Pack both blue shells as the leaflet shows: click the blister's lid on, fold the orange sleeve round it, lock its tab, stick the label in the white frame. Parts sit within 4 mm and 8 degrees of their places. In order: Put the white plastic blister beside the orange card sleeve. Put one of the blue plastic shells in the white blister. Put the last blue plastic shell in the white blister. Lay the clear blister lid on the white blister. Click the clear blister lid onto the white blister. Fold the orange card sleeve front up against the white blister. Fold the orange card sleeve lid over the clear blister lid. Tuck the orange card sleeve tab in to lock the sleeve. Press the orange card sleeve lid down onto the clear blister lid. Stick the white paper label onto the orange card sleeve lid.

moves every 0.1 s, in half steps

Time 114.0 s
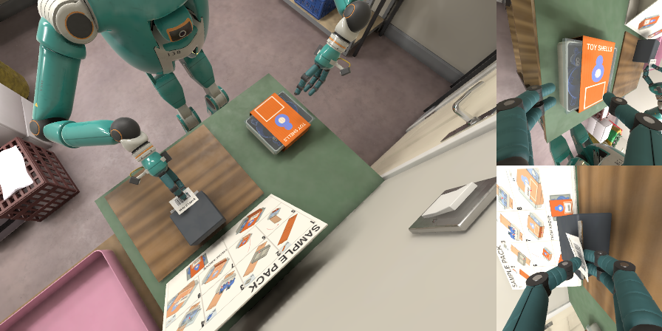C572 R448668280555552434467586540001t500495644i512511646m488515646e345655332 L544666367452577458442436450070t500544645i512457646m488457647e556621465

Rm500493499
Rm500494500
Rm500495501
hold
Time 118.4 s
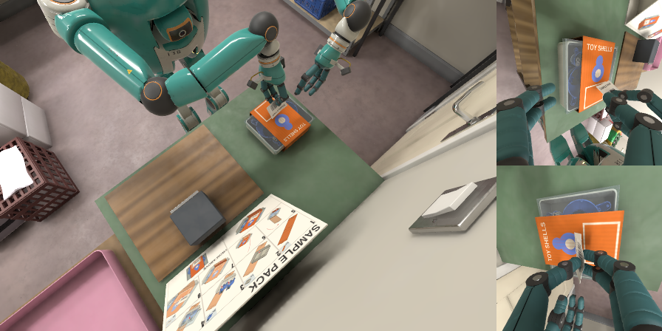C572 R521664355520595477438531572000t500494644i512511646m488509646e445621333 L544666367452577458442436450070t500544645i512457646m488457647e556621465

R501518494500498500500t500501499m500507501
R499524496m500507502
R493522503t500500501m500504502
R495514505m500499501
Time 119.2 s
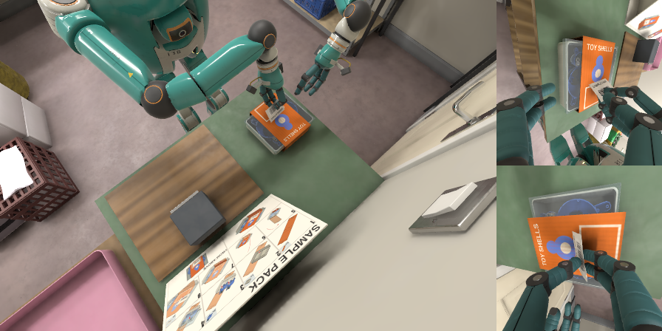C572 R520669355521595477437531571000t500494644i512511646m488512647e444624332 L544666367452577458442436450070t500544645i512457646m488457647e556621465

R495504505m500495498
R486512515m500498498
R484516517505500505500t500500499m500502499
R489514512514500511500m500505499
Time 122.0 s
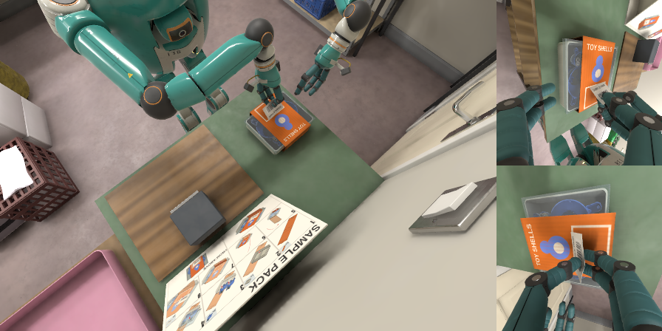C572 R518669357520595478437530572000t500494644i512511646m488508646e443624332 L544666367452577458442436450070t500544645i512457646m488457647e556621465

R503484495m500505500
Rm500506500
Rm500505501
Rm500502502
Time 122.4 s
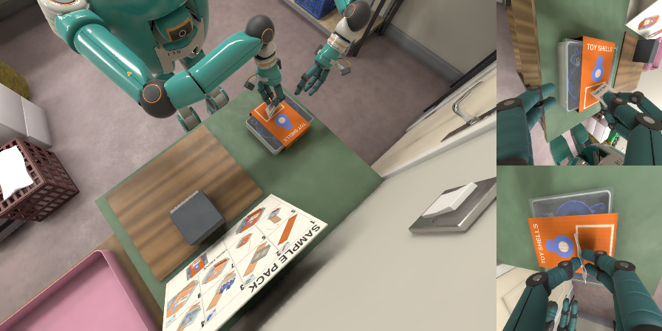C572 R519667357520595477437531571001t500495644i512511646m488515646e444622332 L544666367452577458442436450070t500544645i512457646m488457647e556621465

Rm500496501
Rm500495501
Rm500495500
Rm500494499
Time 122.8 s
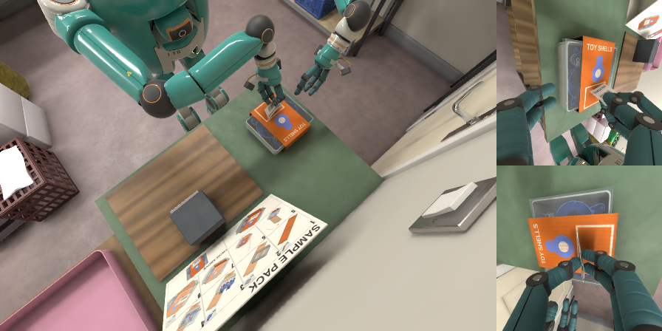C572 R519667357520595477437531571000t500495644i512511646m488511648e444622332 L544666367452577458442436450070t500544645i512457646m488457647e556621465

Rm500494498
Rm500496498
Rm500501499
R500500502t500499500m500505499
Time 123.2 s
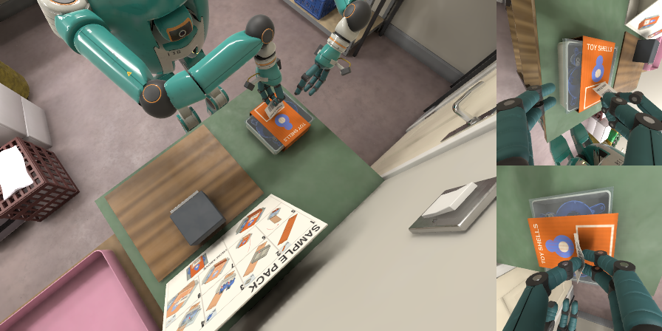C572 R519667357520595477437531571000t500495644i512511646m488507646e444622332 L544666367452577458442436450070t500544645i512457646m488457647e556621465

R497502505500506500500
R494506509500514500500m500506500
R494512509500512500500m500506502
R497514505m500504502
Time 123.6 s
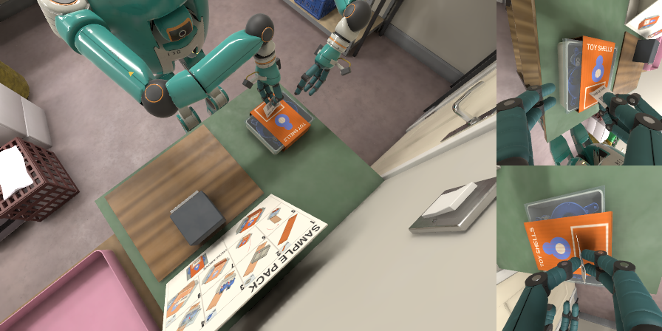C572 R517668358519595475442531575001t500494644i512511646m488514646e444623333 L544666367452577458442436450070t500544645i512457646m488457647e556621465

Rm500498501
Rm500495501
hold
Rm500494500
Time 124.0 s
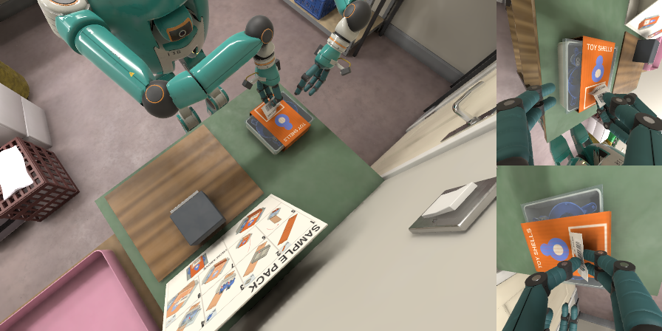C572 R517669358519595475442531576000t500494644i512511646m488512648e444624333 L544666367452577458442436450070t500544645i512457646m488457647e556621465

R498504502m500495499
R494512507m500496498
R494514507505500503500t500501500m500502499
R497512505516500512500m500505499
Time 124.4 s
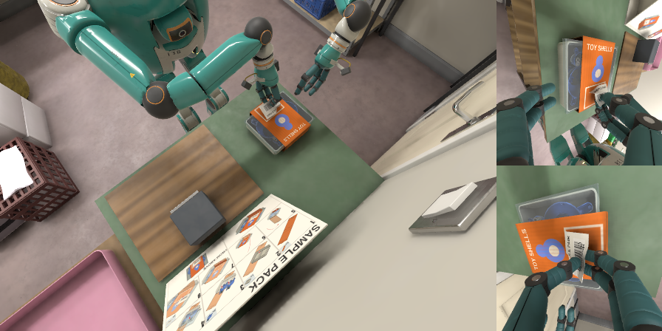C572 R516671359518596477442529576000t500494644i512511646m488508646e444625333 L544666367452577458442436450070t500544645i512457646m488457647e556621465

R502510500523500517500t500502500
R503508497526500520500m500505499
R503508497526500520500t500499502
R505508497525498518500t500495503i500496499m500499500
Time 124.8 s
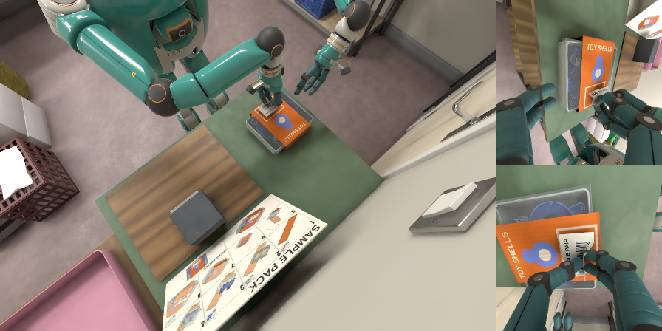C572 R516672359504600495440507579000t500498642i512514648m488515646e446625335 L544666367452577458442436450070t500544645i512457646m488457647e556621465

R505506497518498512500t500491504i500493497m500495500
R500502498509500506500
Rt500501499i500501500m500497500
Ri500505502
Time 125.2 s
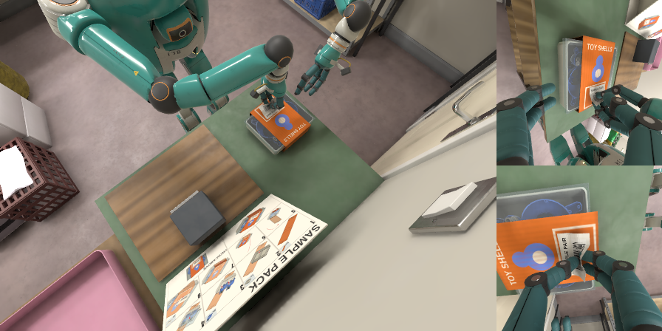C572 R516673359498600503439496579002t500491646i512508645m488511646e447625337 L544666367452577458442436450070t500544645i512457646m488457647e556621465

Ri500507503
Ri500507503
hold
Ri500501500
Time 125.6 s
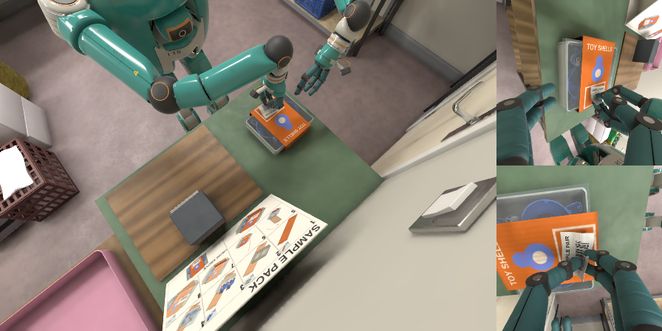C572 R516673359498600503439497579002t500494644i512515648m488511646e447625337 L544666367452577458442436450070t500544645i512457646m488457647e556621465

Ri500495498
Ri500492497
Ri500490496
Ri500491496
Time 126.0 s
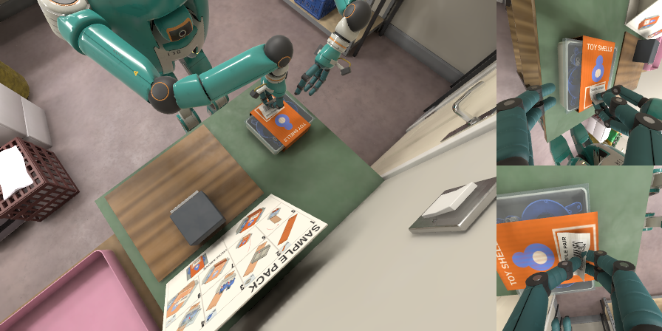C572 R516673359498600503439497579000t500494644i512510646m488511646e447625336 L544666367452577458442436450070t500544645i512457646m488457647e556621465

hold
R500500500500498500500t500501499i500499500
R500500500500492500500i500505502
R502500500500488500500i500509503
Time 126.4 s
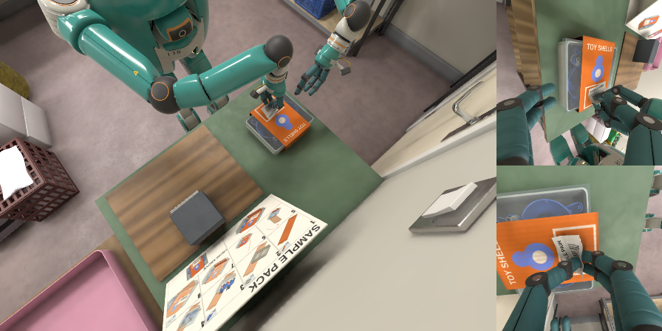C572 R516673359498600503437497578000t500494644i512507645m488511646e447625336 L544666367452577458442436450070t500544645i512457646m488457647e556621465

R502500500500486500500t500501499i500511503
R500500500500486500500i500511503
R500500500500488500500t500500501i500507502
Rt500499501i500500501
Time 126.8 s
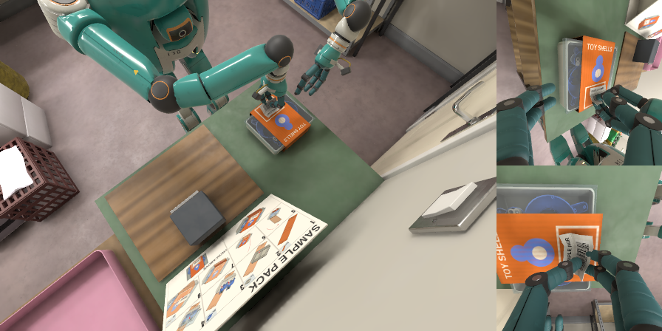C572 R517673359498600503430496571002t500495643i512519648m488511646e447624337 L544666367452577458442436450070t500544645i512457646m488457647e556621465

Ri500493499
hold
Ri500494499
hold
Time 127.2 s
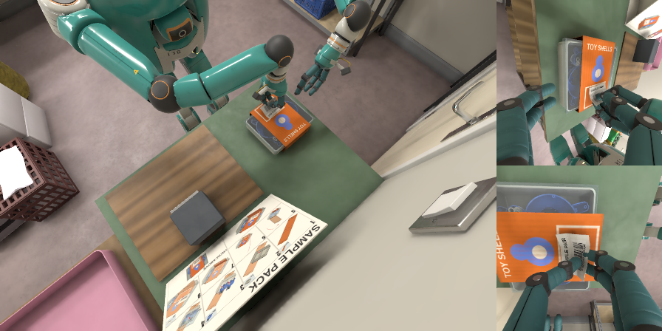C572 R517673359498600503429496571000t500494644i512513648m488511646e447624337 L544666367452577458442436450070t500544645i512457646m488457647e556621465

R500500500500498500500i500497500
Ri500496499
Ri500496499
Ri500496499
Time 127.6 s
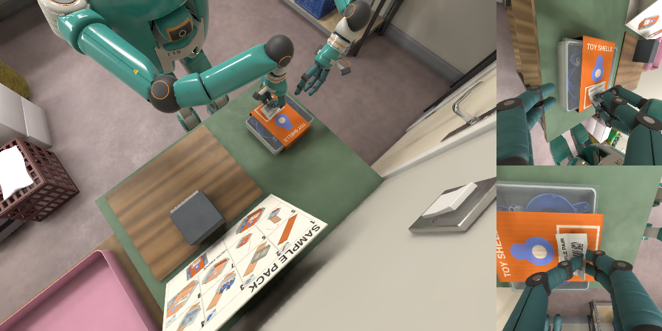C572 R517673359498600503429496570000t500494644i512509647m488511646e447624337 L544666367452577458442436450070t500544645i512457646m488457647e556621465

hold
Rt500498501i500501501m500502500
Rt500497501i500506500m500504500
Rt500497501i500505499m500503500
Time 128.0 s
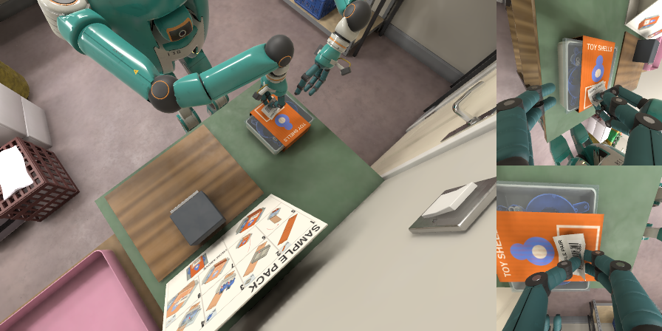C572 R517673359498600503429496570001t500493645i512509647m488513646e447624337 L544666367452577458442436450070t500544645i512457646m488457647e556621465

Rt500499500i500505499
Ri500505499
Rt500501500i500506500
Ri500505501
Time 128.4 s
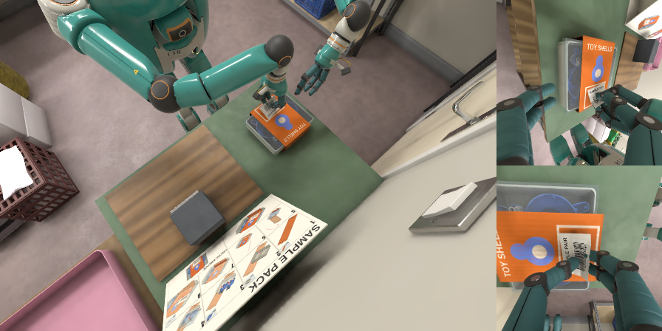C572 R517673359498600503429496570005t500492645i512514646m488514646e447624337 L544666367452577458442436450070t500544645i512457646m488457647e556621465

Ri500501502
Ri500495501
R500502500i500495501
Ri500495500
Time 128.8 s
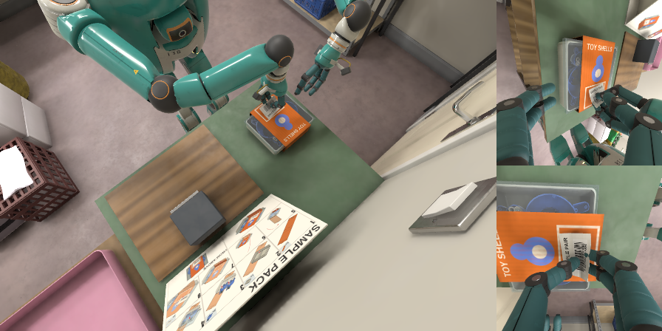C572 R517673359498600503429497570004t500492645i512514648m488514646e447624337 L544666367452577458442436450070t500544645i512457646m488457647e556621465

Ri500495500
Ri500495499
Ri500497498
Ri500503499
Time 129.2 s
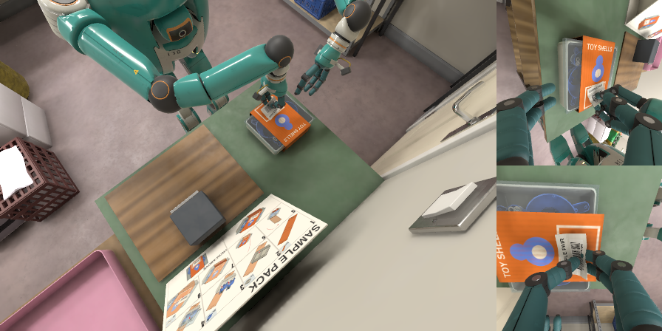C572 R517673359498600503429496570002t500492645i512509647m488514646e447624337 L544666367452577458442436450070t500544645i512457646m488457647e556621465

Ri500505499
hold
Ri500506500
Ri500506501
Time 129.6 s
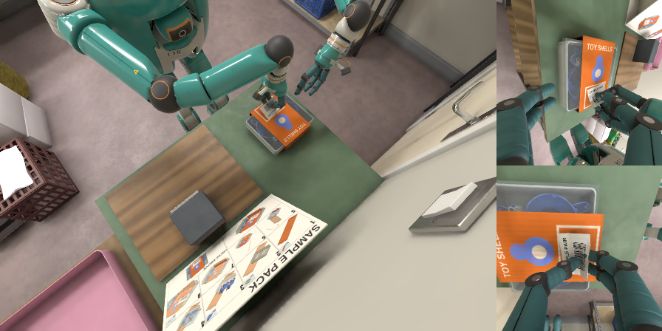C572 R517673359498600503429496570005t500492645i512514646m488514646e447624337 L544666367452577458442436450070t500544645i512457646m488457647e556621465

Ri500504502
Ri500498501
Ri500495501
hold
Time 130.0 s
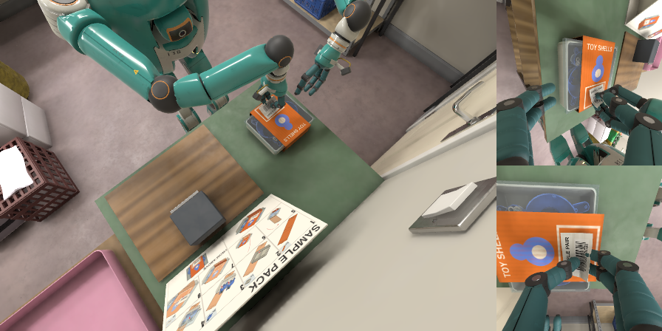C572 R517673359498600503429496570005t500492645i512516648m488514646e447624337 L544666367452577458442436450070t500544645i512457646m488457647e556621465

Ri500494500
Ri500494499
Ri500495498
Ri500499498
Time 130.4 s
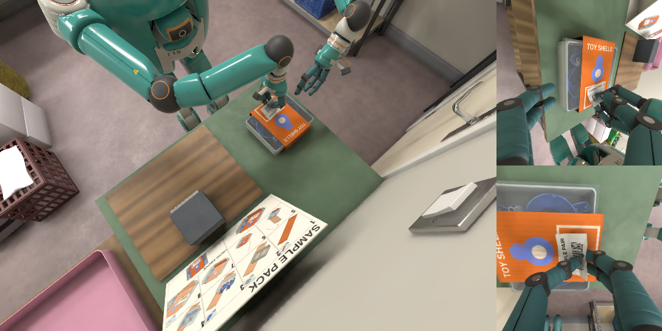C572 R517673359498600503429496570002t500492645i512509647m488514646e447624337 L544666367452577458442436450070t500544645i512457646m488457647e556621465

Ri500505499
Ri500505499
Ri500506500
Ri500507501
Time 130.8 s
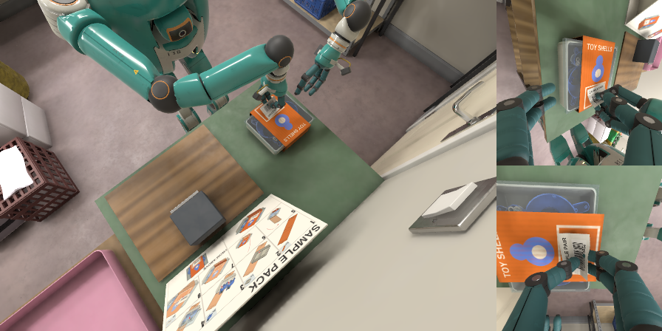C572 R517673359498600503429496570004t500492645i512513646m488514646e447624337 L544666367452577458442436450070t500544645i512457646m488457647e556621465

Ri500505502
Ri500500502
Ri500495501
Ri500495501
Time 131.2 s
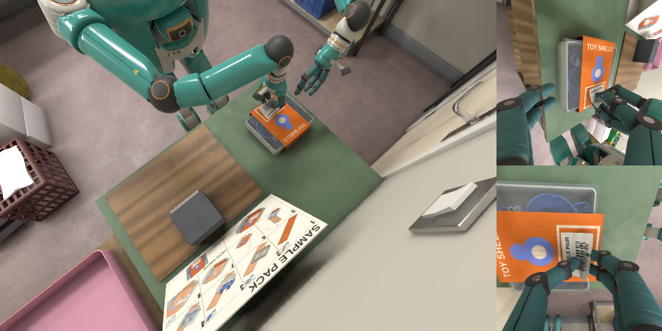C572 R517673359498600503429496570006t500492645i512516648m488514646e447624337 L544666367452577458442436450070t500544645i512457646m488457647e556621465

Ri500494500
Ri500494499
Ri500495498
Ri500500498
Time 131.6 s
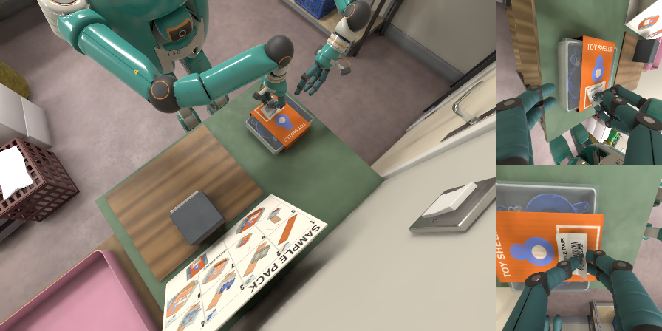C572 R517673359498600503429496570002t500492645i512510647m488514646e447624337 L544666367452577458442436450070t500544645i512457646m488457647e556621465

Ri500505499
Ri500505499
Ri500506500
Ri500506501
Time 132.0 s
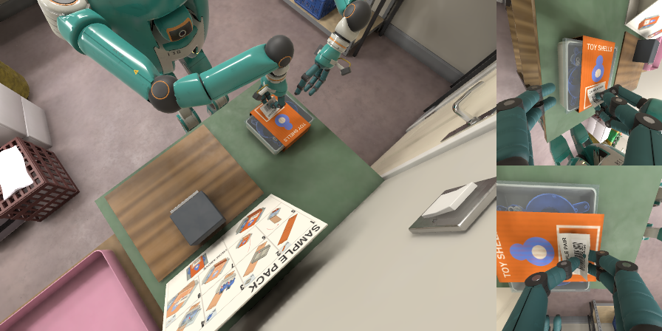C572 R517673359498600503429496570004t500492645i512513646m488514646e447624337 L544666367452577458442436450070t500544645i512457646m488457647e556621465

Ri500505502
Ri500499501
Ri500495501
Ri500495501
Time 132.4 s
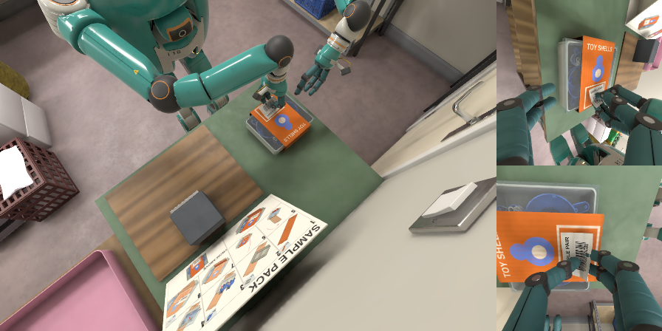C572 R517673359498600503429496570005t500492645i512516647m488514646e447624337 L544666367452577458442436450070t500544645i512457646m488457647e556621465

Ri500495500
Ri500495499
Ri500496498
Ri500498498
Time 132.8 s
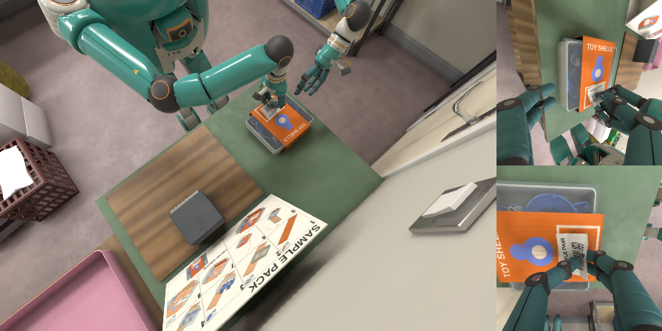C572 R517673359498600503429496570003t500492645i512510647m488514646e447624337 L544666367452577458442436450070t500544645i512457646m488457647e556621465

Ri500502499
Ri500505499
Ri500506500
Ri500508501
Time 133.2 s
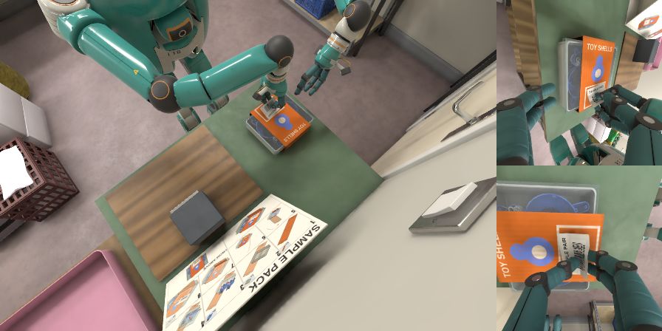C572 R517673359498600503429496570004t500492645i512513646m488514646e447624337 L544666367452577458442436450070t500544645i512457646m488457647e556621465

Ri500506502
Ri500501502
Ri500495501
Ri500495501
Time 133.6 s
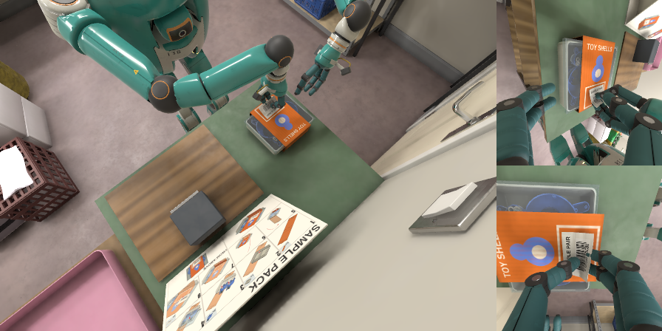C572 R517673359498600503429496570006t500492645i512517648m488514646e447624337 L544666367452577458442436450070t500544645i512457646m488457647e556621465

Ri500494500
Ri500494499
Ri500494498
Rt500503500i500497498m500496500
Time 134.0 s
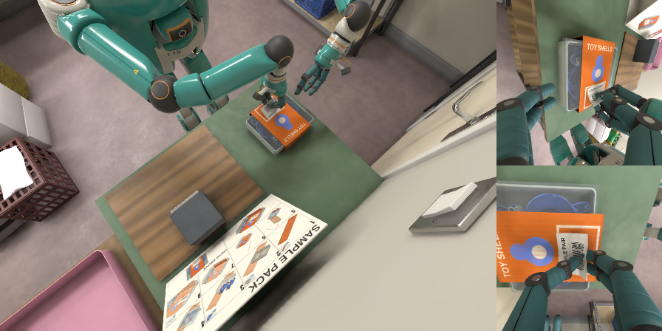C572 R517673359498600503429496570003t500492645i512510647m488514646e447624337 L544666367452577458442436450070t500544645i512457646m488457647e556621465

R498500500500506500500i500499499
R498500500500510500500m500495500
R500500500500512500500m500495500
R500500500500510500500t500499500m500495500
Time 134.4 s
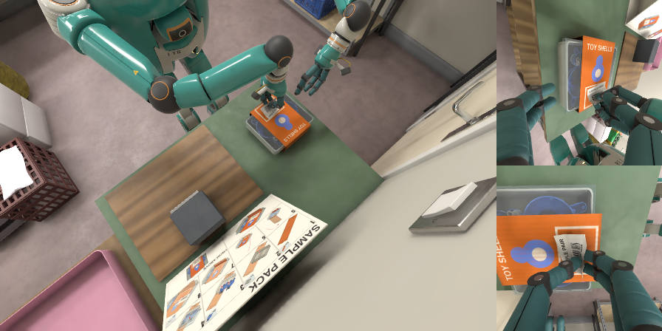C572 R517673359498600503433497574000t500495645i512509646m488510647e447625336 L544666367452577458442436450070t500544645i512457646m488457647e556621465

R500500502500506500500t500502499i500498499m500499499
Rt500508497i500494498m500496498
Rt500513493i500490496m500493496
R500500500t500514493i500489496m500491496
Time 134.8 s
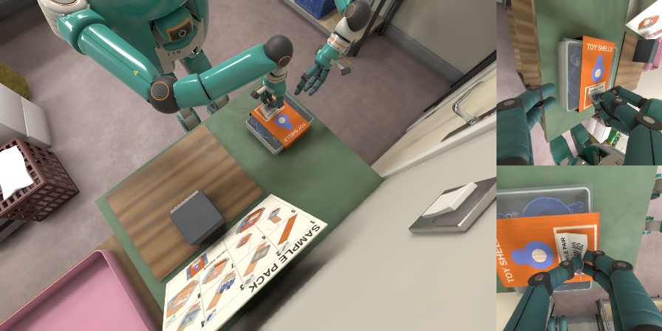C572 R516673359498600503435497576000t500496645i512508646m488508646e447625336 L544666367452577458442436450070t500544645i512457646m488457647e556621465

Rm500491496
Rt500508496i500493497m500495498
Rt500506497i500495498m500496499
R500504500502502502500t500502499i500498499m500499499
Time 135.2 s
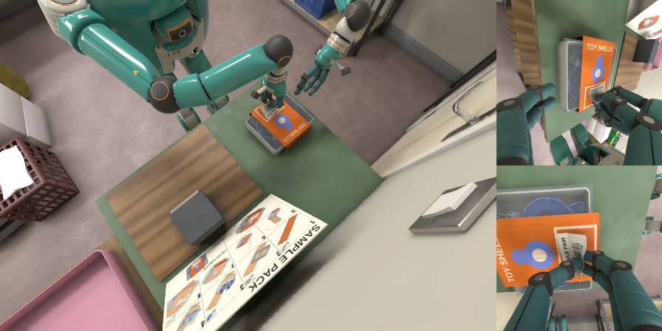C572 R516673359498600503435497576000t500496644i512507646m488508646e447625336 L544666367452577458442436450070t500544645i512457646m488457647e556621465

R500506502505504505500t500499500i500501500m500501500
R500506502505504505500t500498500i500502500m500502500
R500506500505502503500t500497500i500503500m500503500
R500504500503502503500
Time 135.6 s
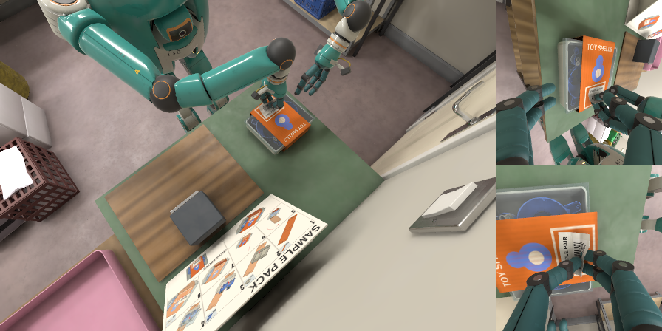C572 R516674360495600506437492577000t500495644i512510647m488510646e448625337 L544666367452577458442436450070t500544645i512457646m488457647e556621465

hold
Rt500498500
Ri500500499
hold
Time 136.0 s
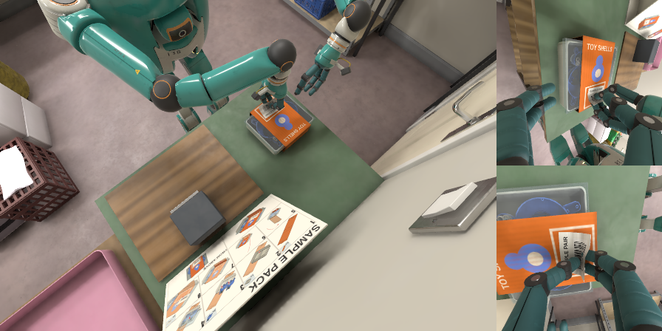C572 R516674360494600507438491578002t500493644i512512646m488512646e448625338 L544666367452577458442436450070t500544645i512457646m488457647e556621465

hold
hold
Rm500498499
Rt500501500m500497499
